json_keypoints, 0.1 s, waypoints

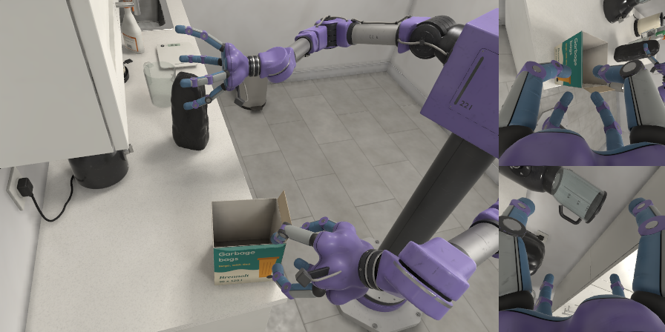R 687 -630 331, 87 -50 -1, -11 -21 97, 195, tips 0 -110 179, 109 0 179, 0 109 179, -110 0 179. L 821 -49 263, 10 -75 -66, 35 -59 73, 60, tips 0 40 179, 39 0 179, 0 -39 179, -39 0 179. Camera 1135 146 879, -47 -50 -73, -77 64 6
{"right": {"points": [582.6, -569.7, 332.8, 698.1, -606.6, 226.5, 675.0, -652.8, 435.6], "thumb": [0.0, -109.6, 178.9], "index": [109.5, 0.0, 179.0], "middle": [0.0, 109.5, 178.9], "ring": [-109.5, 0.0, 178.9]}, "left": {"points": [809.0, 40.2, 341.9, 835.2, -72.9, 291.9, 807.5, -25.4, 233.8], "thumb": [0.0, 40.3, 178.8], "index": [39.3, 0.0, 178.7], "middle": [0.0, -39.3, 178.7], "ring": [-39.3, 0.0, 178.7]}}

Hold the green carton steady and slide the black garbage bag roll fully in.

{"right": {"points": [582.2, -576.3, 357.5, 686.5, -602.4, 237.4, 668.3, -689.4, 433.5], "index": [109.3, 0.0, 179.0], "middle": [0.0, 109.3, 179.0], "ring": [-109.3, 0.0, 179.0]}, "left": {"points": [809.6, 40.1, 342.1, 836.2, -73.2, 292.7, 808.2, -26.3, 234.5], "thumb": [0.0, 40.3, 178.9], "index": [39.8, 0.0, 178.8], "middle": [0.0, -39.7, 178.8], "ring": [-39.8, 0.0, 178.8]}}
